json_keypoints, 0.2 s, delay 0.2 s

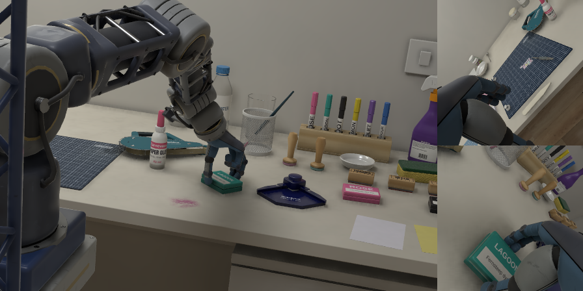R 923 -277 22, 0 -1 -100, 75 -66 1, 55, tips 12 6 105, 20 73 106, 6 73 105, -9 35 49. L 590 162 233, 0 0 -100, -100 0 0, 81, tips 13 10 103, 18 -89 104, 3 -89 105, -11 -90 102. Camera -486 -483 531, 94 15 -30, 19 -98 10
{"right": {"points": [922.5, -275.8, 141.6, 894.3, -252.5, 21.3, 950.9, -301.8, 21.9], "thumb": [12.4, 5.5, 104.7], "index": [20.1, 73.3, 105.5], "middle": [5.5, 73.1, 105.2], "ring": [-8.6, 35.2, 48.9]}, "left": {"points": [589.9, 161.9, 353.1, 539.3, 162.0, 233.2, 639.9, 162.0, 233.0], "thumb": [12.6, 10.3, 103.3], "index": [17.8, -89.0, 104.3], "middle": [3.4, -89.5, 105.3], "ring": [-10.6, -90.1, 102.1]}}

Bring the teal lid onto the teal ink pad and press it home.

{"right": {"points": [931.8, -287.1, 161.1, 906.3, -265.8, 39.6, 964.4, -315.6, 42.8], "index": [20.1, 74.3, 105.5], "middle": [5.5, 74.1, 105.2], "ring": [-8.6, 33.7, 54.0]}, "left": {"points": [589.8, 162.0, 353.0, 539.4, 162.0, 233.0, 640.0, 162.0, 232.9]}}
